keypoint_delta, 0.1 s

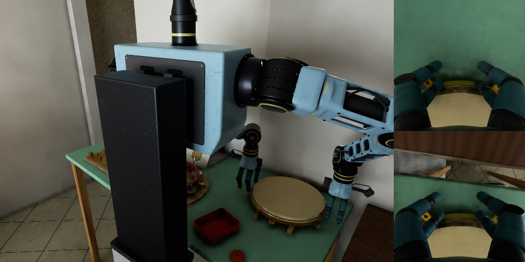R 482 613 738, 0 100 -1, -56 -1 -83, 56, tips 19 -36 131, 19 36 131, -19 36 131, -19 -36 131. L 210 611 919, 0 100 0, 56 0 83, 56, tips 19 36 131, 19 -36 131, -19 -36 131, -19 36 131. Base. Camera 651, 0 38 92, 100 0 0

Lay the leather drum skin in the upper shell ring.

R497500502499501496503501503t500500500i500500500m500500500r500500500 L502500499503500503498500496t500501500i500500500m500500500r500500500 B500500500
